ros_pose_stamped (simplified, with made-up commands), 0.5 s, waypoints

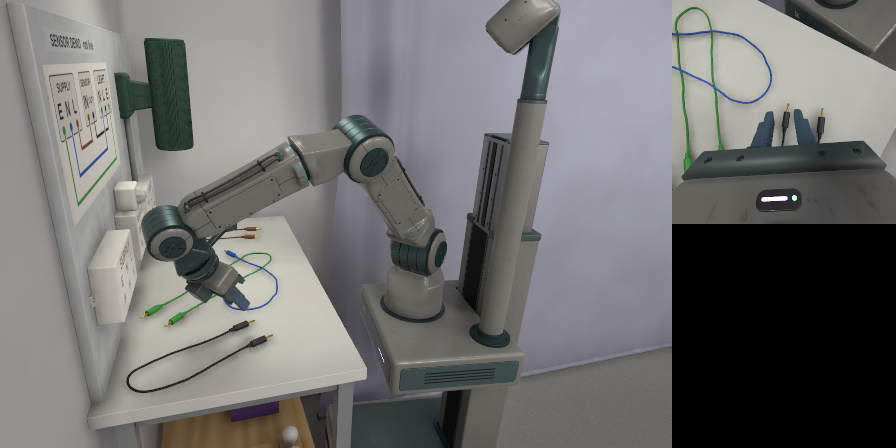R 484 173 68, -40 -42 -81, -72 69 0, 28. Base. Camera 412 929 507, -15 -93 -35, -99 14 3
pose: {position: {x: 0.4845, y: 0.1727, z: 0.0675}, orientation: {x: 0.375, y: -0.875, z: 0.120, w: 0.281}}
gripper: {position: 0.0281}
base: {forward: 0.0000, left: 0.0000, turn_left: 0.000}

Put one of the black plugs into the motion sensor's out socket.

pose: {position: {x: 0.4837, y: 0.1738, z: 0.0150}, orientation: {x: 0.358, y: -0.865, z: 0.134, w: 0.324}}
base: {forward: -0.0001, left: 0.0000, turn_left: 0.000}
